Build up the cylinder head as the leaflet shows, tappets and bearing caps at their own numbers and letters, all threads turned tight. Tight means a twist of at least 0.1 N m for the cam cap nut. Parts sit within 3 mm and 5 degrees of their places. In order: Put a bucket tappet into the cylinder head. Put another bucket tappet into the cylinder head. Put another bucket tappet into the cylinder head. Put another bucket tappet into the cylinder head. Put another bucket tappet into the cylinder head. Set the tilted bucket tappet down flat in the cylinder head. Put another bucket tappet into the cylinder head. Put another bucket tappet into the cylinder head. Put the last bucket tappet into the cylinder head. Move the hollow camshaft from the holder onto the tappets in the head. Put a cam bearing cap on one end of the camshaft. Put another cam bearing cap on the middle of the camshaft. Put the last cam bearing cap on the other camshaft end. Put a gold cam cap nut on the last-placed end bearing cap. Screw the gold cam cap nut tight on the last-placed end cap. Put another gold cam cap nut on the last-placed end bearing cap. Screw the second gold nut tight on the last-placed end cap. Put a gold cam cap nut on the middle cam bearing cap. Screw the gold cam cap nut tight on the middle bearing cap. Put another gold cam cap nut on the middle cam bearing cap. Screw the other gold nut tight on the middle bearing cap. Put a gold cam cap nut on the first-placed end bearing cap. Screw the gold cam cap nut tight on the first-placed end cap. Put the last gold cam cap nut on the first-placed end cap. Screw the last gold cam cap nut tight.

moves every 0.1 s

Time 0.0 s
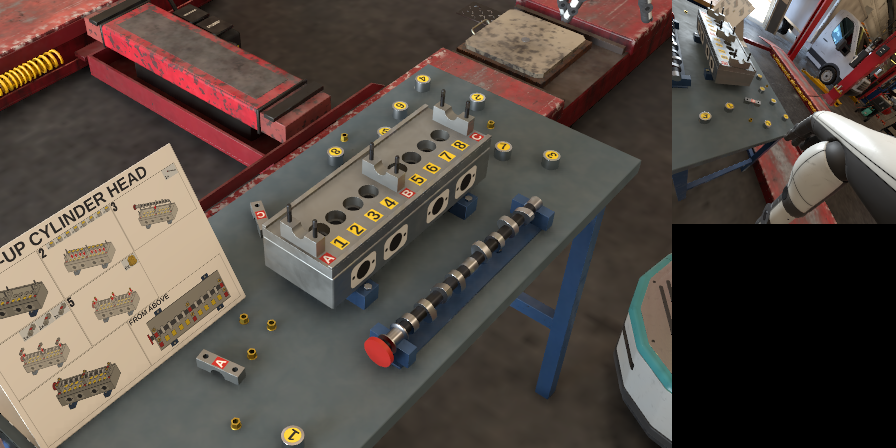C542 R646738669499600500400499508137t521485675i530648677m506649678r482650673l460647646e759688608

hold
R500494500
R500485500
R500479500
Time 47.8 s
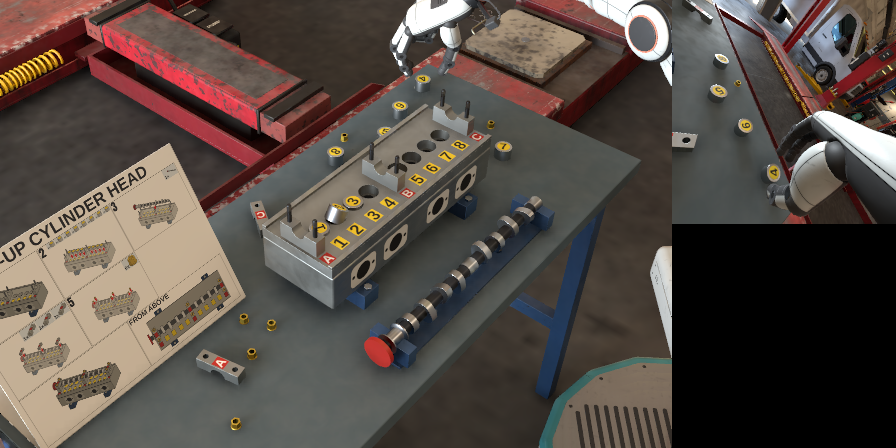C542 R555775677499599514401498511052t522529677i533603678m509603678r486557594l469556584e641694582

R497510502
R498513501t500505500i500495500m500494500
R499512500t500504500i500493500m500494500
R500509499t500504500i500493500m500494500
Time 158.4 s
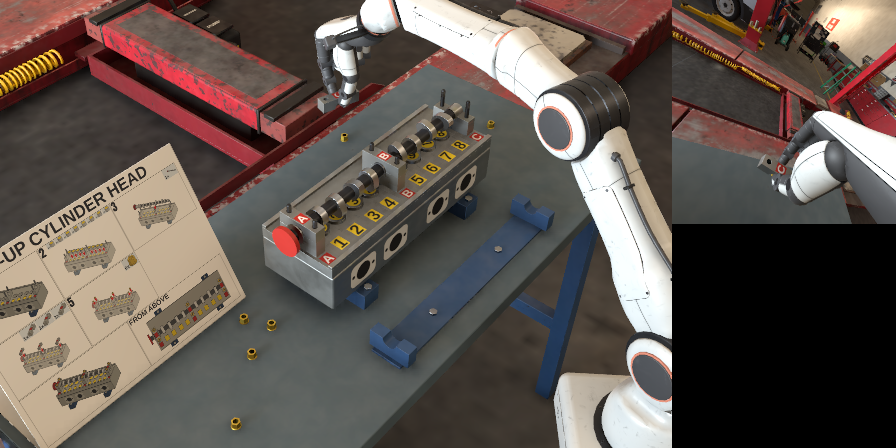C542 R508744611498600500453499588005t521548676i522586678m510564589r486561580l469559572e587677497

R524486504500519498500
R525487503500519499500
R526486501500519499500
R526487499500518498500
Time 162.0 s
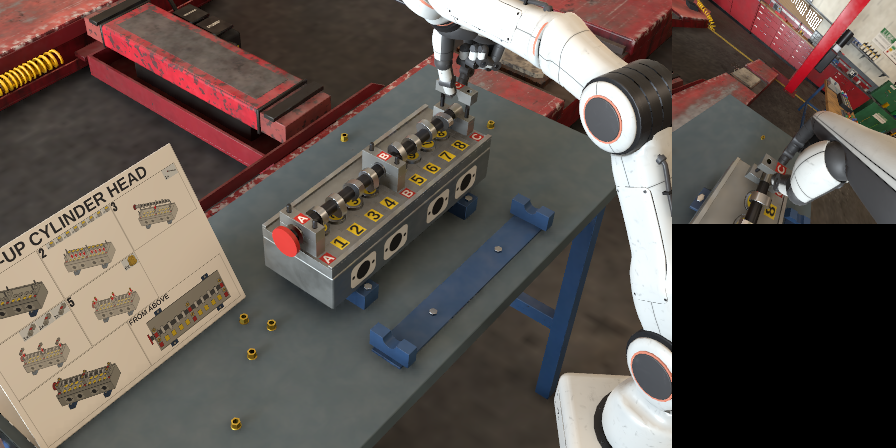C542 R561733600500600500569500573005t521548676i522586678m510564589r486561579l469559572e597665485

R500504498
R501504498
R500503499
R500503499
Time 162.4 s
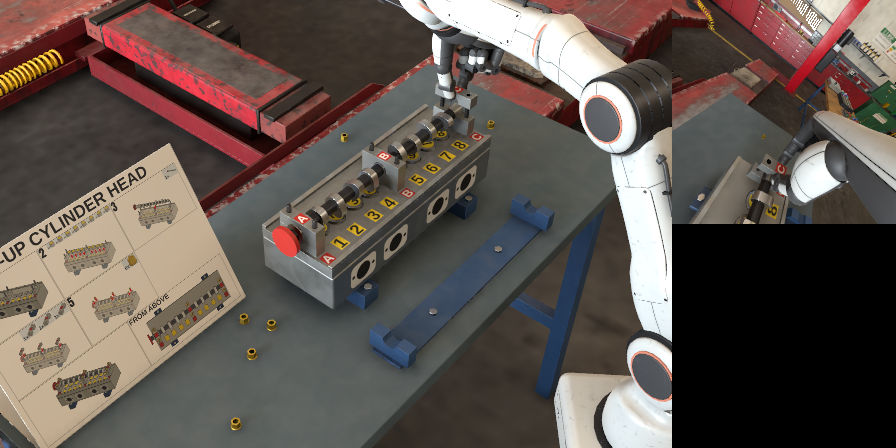C542 R561736600500600500569500573005t521548676i522586678m510564589r486561579l469559572e597665485

R500504499
R501504498
R501504498
R500504499
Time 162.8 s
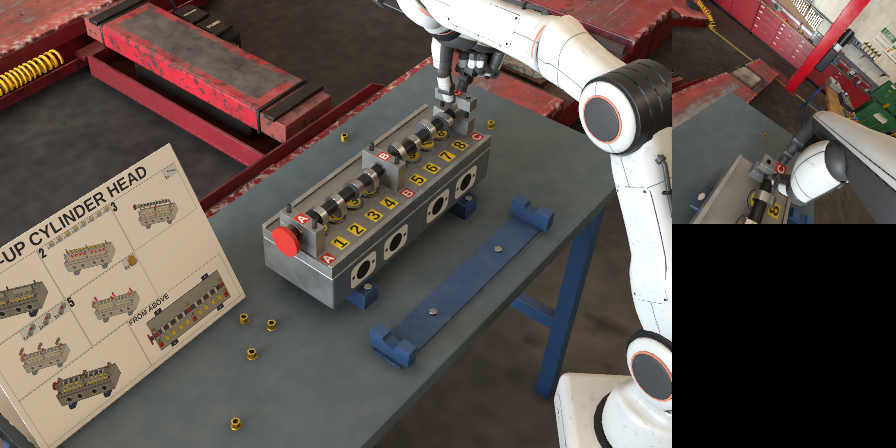C542 R561737600500600500569500573005t522548676i522585678m510564589r486561579l469559572e596665485

R500506499
R501507498
R501504498
R501503498
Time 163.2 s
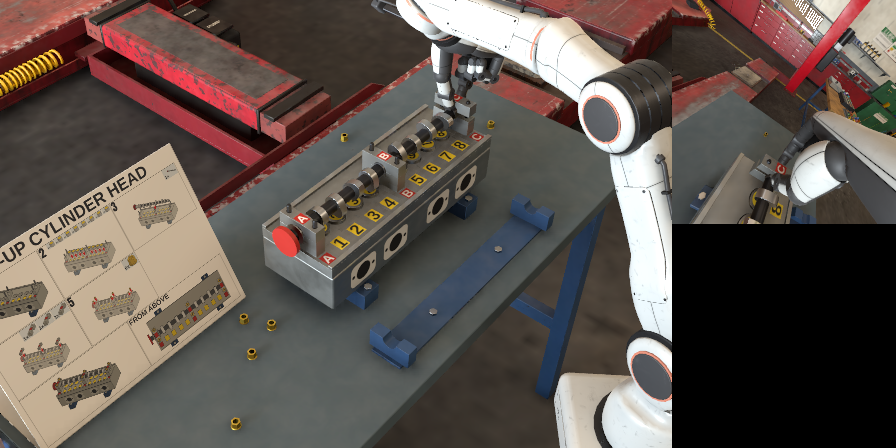C542 R561740600500600500569500573005t521548676i522586678m510564589r486561579l469559572e596665485

R500501499
hold
hold
hold
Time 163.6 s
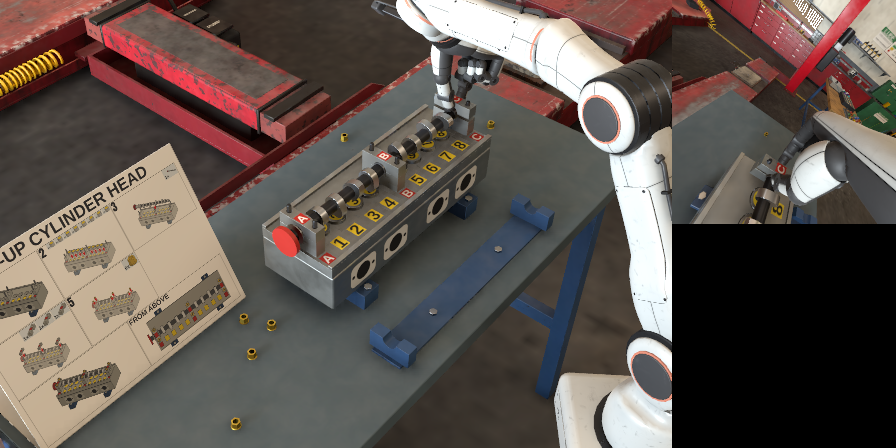C542 R561741600500600500569500573005t521548676i522586678m510564589r486561579l469559572e596665485

Rt501510497i501490497
R501498499t501500500i500499500
Rt500499500i500501500
R501496499t500499500i500501500
R500490499t500498500i500502500
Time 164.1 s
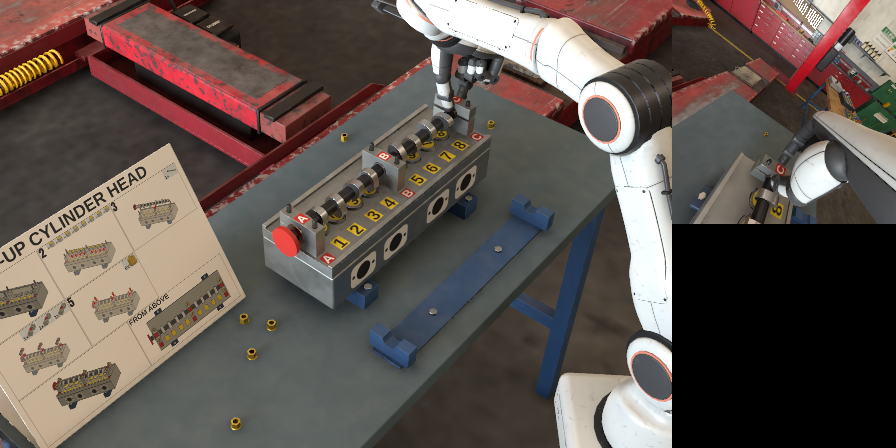C542 R561740600500600500569500573009t521546677i522588678m510564589r486561580l469559572e596665485

R500484499t500498500i499502500
R501488499t500491500i499508500m500498504r500500504l501498503
Rt500491500i499508500m500499505r500499506l501496505
Ri500506500m499499510r500495507l501498507
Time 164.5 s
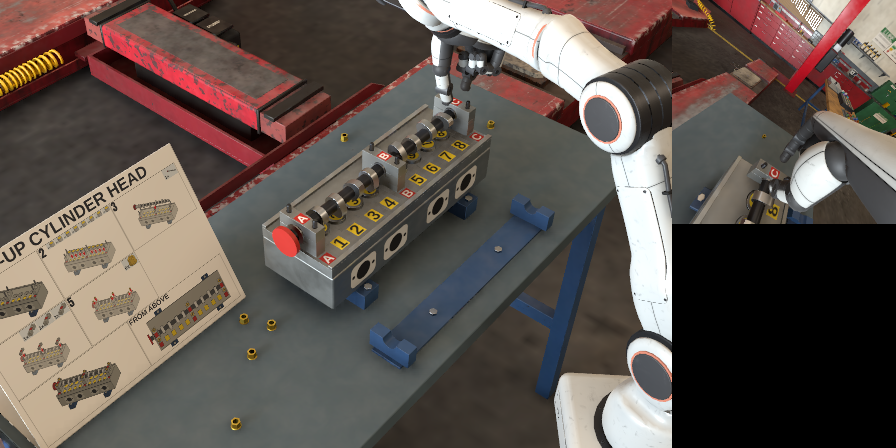C542 R561736600500600500569500573021t521537677i521596678m510563594r486560585l469556577e597665485

Rm499500507r500498507l500499505
Rm500500504r500499503l501499503
Rt500494501i499507501m500500503r500499502l501500502
Rt500479503i499523503m500500503l501500502
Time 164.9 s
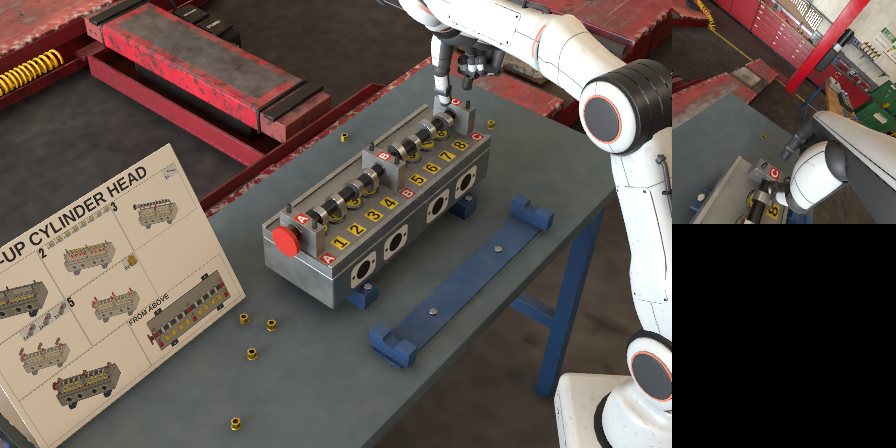C542 R561736600500600500569500573029t521532677i521603679m509562601r486557590l470556581e597665485

Rt500462501i500534501m500500503r500499503l500500502
Rt501460498i501539496m500500503l500500502
Rt501472496m500500503r500501502l500500502
Rt500486497i500513497r500501502
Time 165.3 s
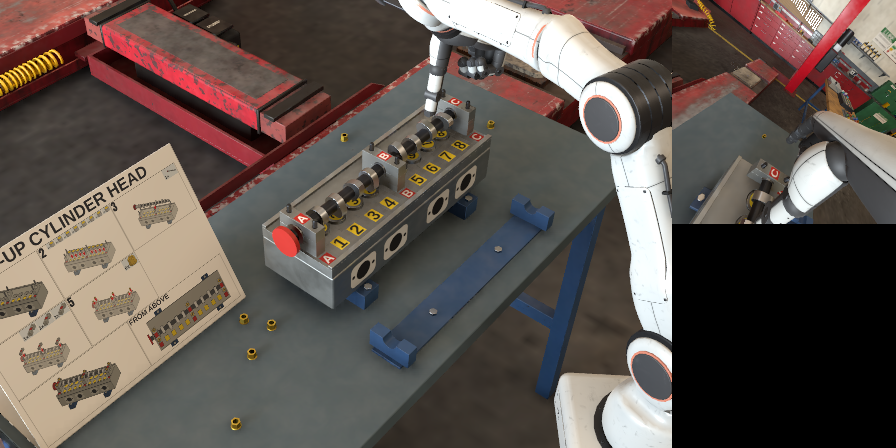C542 R561736600500600500569500573093t522490677i521645677m509562604r486556592l470555584e597665485

hold
Ri500501500
hold
R500498499t500506501i500497501
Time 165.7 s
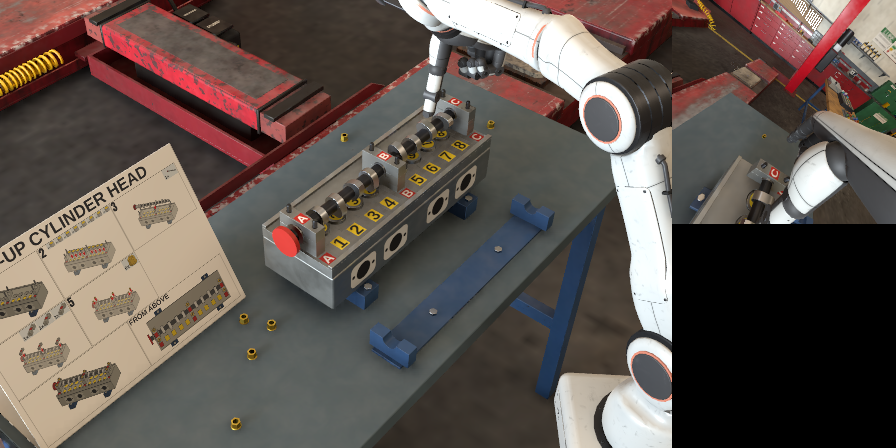C542 R561736600500600500569500573099t521485675i521647677m509562605r486557594l469555584e597665485

R501492500t500512501i500493501
R503487502t500515501i500489501
R505485504t500512500i500491500
R505486507500501500500t500512500i500493499
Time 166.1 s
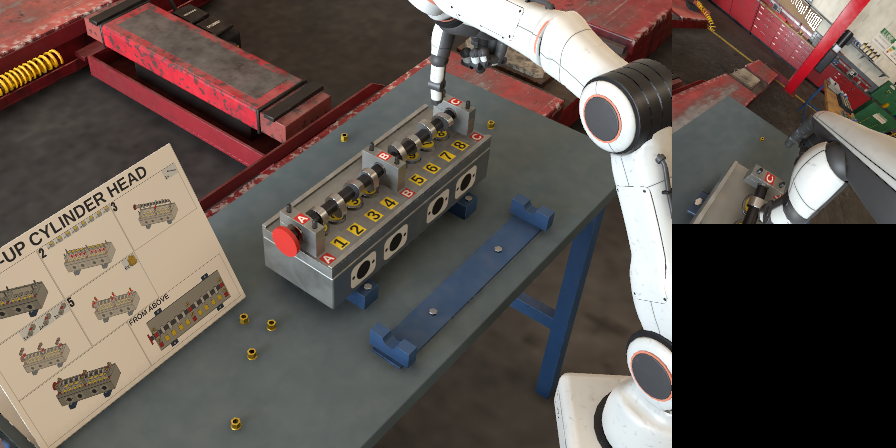C542 R562731602500600500569500573074t521503677i521633678m509562605r486557594l469555584e597665486

R507489509t500512500i500492499
R509492512500501500500t500513500i500489500
R511495515500502500500t500511500i500489500
R513497518500502500500t500509497i500488500
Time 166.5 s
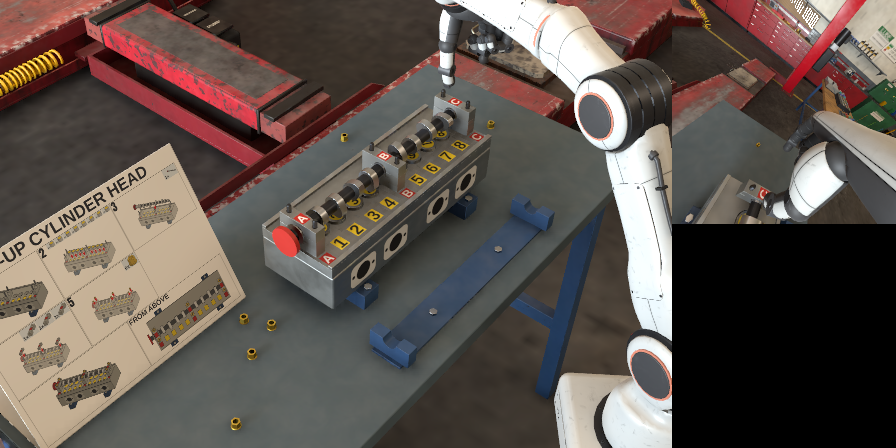C542 R566729608500600499571501571052t521518677i521620678m509562605r486557594l469555584e596667490

R514501519501502500500t500508492i500489495
R515503521501502500500t501509484i500488487
R515506522501503500500t501506488i502488480
R516508523500503500500t500503491i502490485
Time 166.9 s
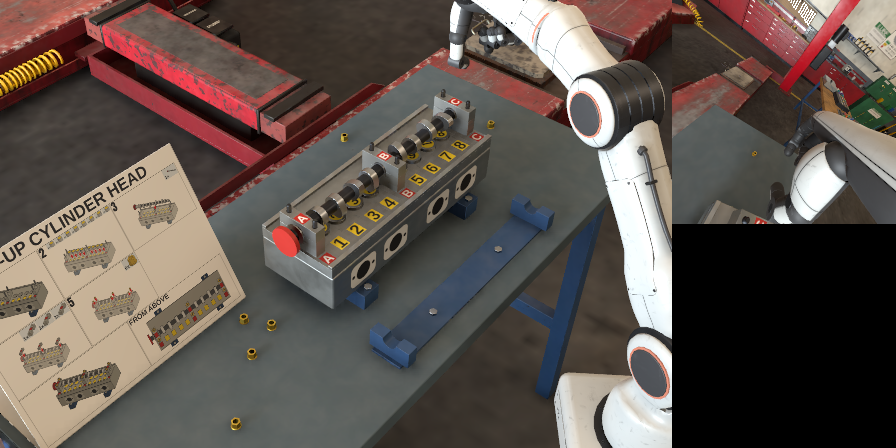C542 R573731618500600499573501568032t523529661i523601660m509562605r486557594l469555584e596672497

R517510523500503500500t501507493i502491493
R516511522501502500500t501508494i500497498
R514513520501502500500t501503497i501496500
R513513518501502500500i500498500
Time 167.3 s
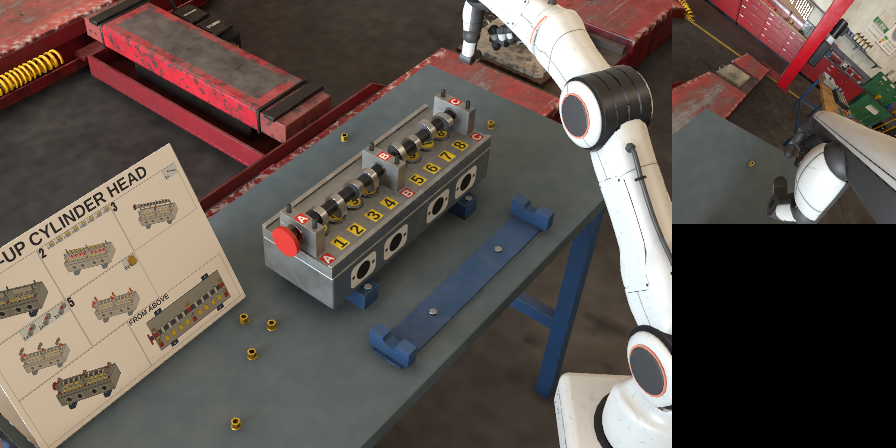C542 R579736627500600499575501566022t523535655i524595657m509562605r486557594l469555584e596680506

R512515517501502500500t501500500
R511516516501502500500t501504500
R510518514t500503499i500498499
R510520513501501500500t500505498i501495498m500500497r500501497l501500498
